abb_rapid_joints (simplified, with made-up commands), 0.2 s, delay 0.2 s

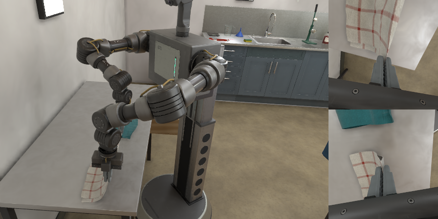R joints 91 -2 -116 118 -69 -12 150, 364 -42 913, 5 -4 -100, -84 53 -6, 3. L joints 93 30 -118 94 -60 -1 30, 547 248 912, 5 -4 -100, -84 54 -6, 3. Torso joints 816. Base. Camera 776 956 1631, -49 -73 -48, -84 54 5
T_ROB_R: MoveAbsJ [91.3,-1.9,-116.2,117.6,-69.0,-12.5,150.0], v10, fine, tool0;
T_ROB_R: g_MoveTo 2.9;
T_ROB_L: MoveAbsJ [92.7,30.4,-118.2,93.5,-59.9,-0.7,30.1], v10, fine, tool0;
T_ROB_L: g_MoveTo 2.9;
Set_torso [815.9];
Set_base [0.0,0.0,0.0];

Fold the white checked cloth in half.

T_ROB_R: MoveAbsJ [81.3,-7.6,-120.3,112.5,-66.6,-19.2,151.0], v200, fine, tool0;
T_ROB_R: g_MoveTo 5.2;
T_ROB_L: MoveAbsJ [85.9,33.9,-121.1,96.5,-56.4,-7.4,28.8], v200, fine, tool0;
T_ROB_L: g_MoveTo 5.3;
